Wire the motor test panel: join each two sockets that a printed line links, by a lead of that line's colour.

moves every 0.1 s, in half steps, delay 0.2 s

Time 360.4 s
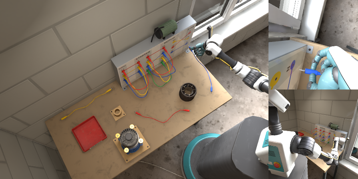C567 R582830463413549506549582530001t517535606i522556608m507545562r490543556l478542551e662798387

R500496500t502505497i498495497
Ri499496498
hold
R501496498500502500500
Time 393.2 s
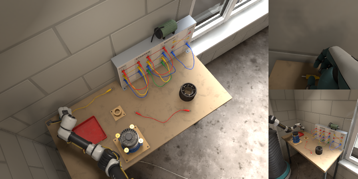C567 R366843350460591489475500597011t518529606i517566607m506543575r490541566l479539560e453800277

hold
R503498499499500502500
hold
R504496497
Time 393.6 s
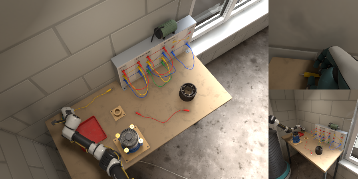C567 R367848351457589488474500597011t518529606i517566607m506543575r490541566l479539560e454800278

R502496496
hold
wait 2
R500494496
hold
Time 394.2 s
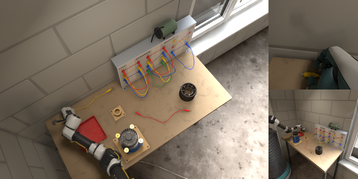C567 R367848351456589488474500596011t518529606i517566607m506543575r490541566l479539560e455800278

hold
hold
R501502498
R501508498
R499514497
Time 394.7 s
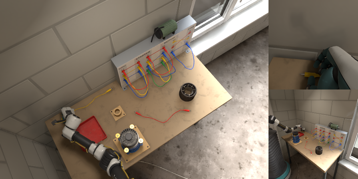C567 R367848351456589488474500596011t518529606i517566607m506543575r490541566l479539560e455800278

R498518495501500498500
R498522495
R500520496
R502516496
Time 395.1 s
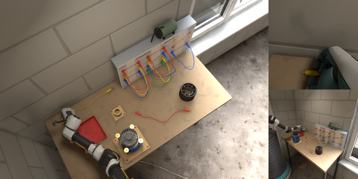C567 R367852351456589488474500596011t518529606i517566607m506543575r490541566l479539560e453800277

R501508498
hold
hold
Rt499500500
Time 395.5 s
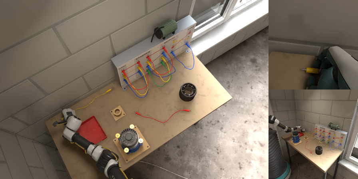C567 R367855351457589488474500596011t518528606i517566607m506543574r490541566l479539560e451799276

Rt499505500i500495500
hold
hold
Ri501495500
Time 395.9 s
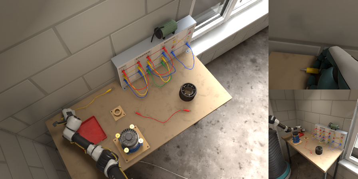C567 R366855351456589488474500596008t518530606i518563608m506543574r490541566l479539560e451799276

R503502495
Rt500502500i501495500
Rt500500499i500498499
Rt501505498i501494497m500500498r500500498l500500498
